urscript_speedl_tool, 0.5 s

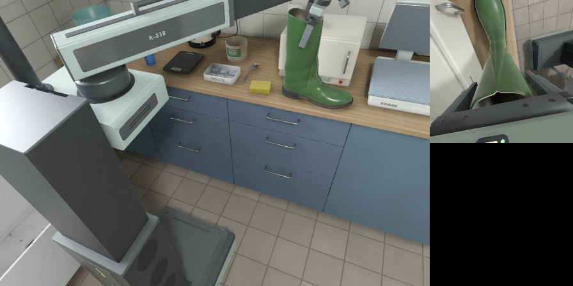R 318 570 1120, -22 97 11, -43 0 -90, 110. Camera 1758, -7 71 70, 100 10 0

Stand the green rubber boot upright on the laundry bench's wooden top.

speedl(in_tool([0.127, 0.007, -0.032, 0.00, 0.00, 0.00]), a=5)
rq_move(0)
